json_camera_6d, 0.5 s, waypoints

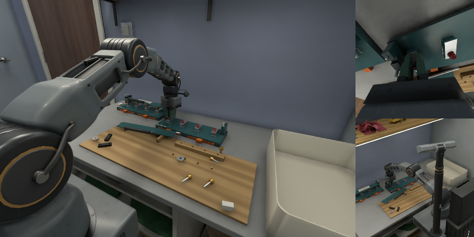R -34 -17 819, -1 91 41, 76 27 -59, 11. Base. Camera 377, 1 -91 -41
{"arm": {"position": [-0.034, -0.017, 0.819], "rotation": [0.651, -0.309, 0.693, 0.759, 0.274, -0.591], "gripper": 0.011}, "base": [0.000, 0.000, 0.000]}

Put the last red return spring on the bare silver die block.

{"arm": {"position": [-0.034, -0.013, 0.820], "rotation": [0.651, -0.309, 0.694, 0.759, 0.273, -0.591], "gripper": 0.026}, "base": [0.000, 0.000, 0.000]}
